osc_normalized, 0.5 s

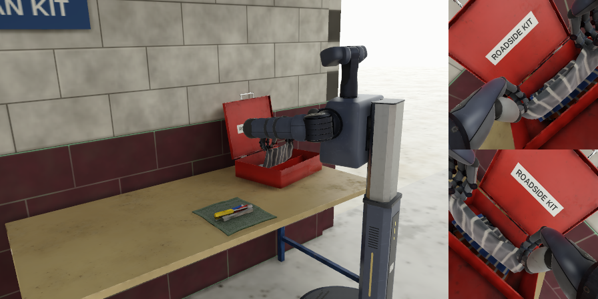R 551 -357 172, 19 3 -98, 97 15 20, 0, tips 17 44 122, 21 59 126, 5 56 125, -13 51 121, -28 53 109. L 561 -155 172, 20 -5 -98, -95 24 -20, 0, tips 16 -48 121, 21 -59 125, 4 -55 123, -13 -53 122, -28 -55 109. Base. Camera -572 1469 697, 65 -72 -25, -75 -66 -4

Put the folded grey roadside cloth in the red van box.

[0.148, -0.004, -0.090, 0.006, 0.015, 0.000, 1.00, 0.000, 0.000, 0.000, 0.000, 0.000, 0.000, 0.000, 0.000, 0.000, 0.000, 0.000, 0.000, 0.000, 0.000, 0.000, 0.149, -0.006, -0.088, -0.002, 0.022, 0.000, 0.99, 0.000, 0.000, 0.000, 0.000, 0.000, 0.000, 0.000, 0.000, 0.000, 0.000, 0.000, 0.000, 0.000, 0.000, 0.000, 0.000, 0.000, 0.000]
